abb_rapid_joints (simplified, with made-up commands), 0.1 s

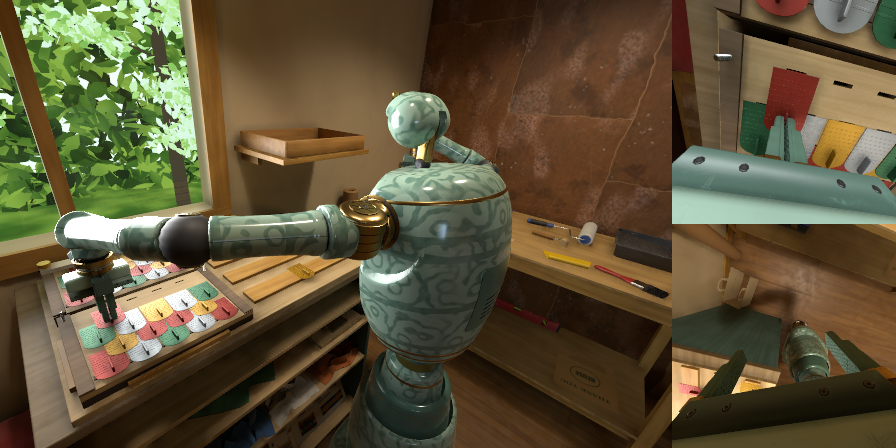R joints 153 91 -116 121 -136 149 -147, 337 -431 240, 0 1 -100, -86 -50 -1, 110. L joints 108 68 -115 53 -109 98 -46, 472 634 69, -5 1 -100, 1 -100 -1, 3. Torso joints 287. Base. Camera -266 687 567, 62 -68 -40, -72 -69 6
T_ROB_R: MoveAbsJ [153.4,90.6,-116.4,121.1,-136.3,149.1,-147.5], v10, fine, tool0;
T_ROB_R: g_MoveTo 110.0;
T_ROB_L: MoveAbsJ [108.3,68.2,-114.6,53.0,-108.8,98.1,-46.2], v10, fine, tool0;
T_ROB_L: g_MoveTo 2.9;
Set_torso [286.8];
Set_base [0.0,0.0,0.0];

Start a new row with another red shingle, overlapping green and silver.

T_ROB_R: MoveAbsJ [153.4,90.6,-116.4,121.1,-136.3,149.2,-147.5], v10, fine, tool0;
T_ROB_L: MoveAbsJ [108.3,67.9,-114.7,52.6,-108.7,98.6,-46.7], v20, fine, tool0;
T_ROB_L: g_MoveTo 18.1;
Set_base [-0.2,0.2,0.0];
